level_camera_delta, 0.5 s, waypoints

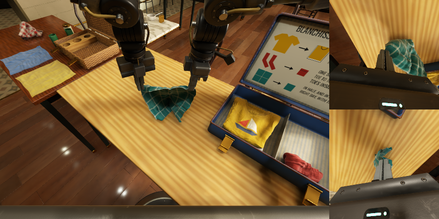R 100 360 390, -8 100 0, -1 0 -100, 2. L -90 361 391, 0 100 0, 92 0 39, 2. Base. Head 0 52. Camera 555, 0 79 61, 100 0 0

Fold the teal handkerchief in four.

R497445483500500500498 L495446483500500500501 B500500500
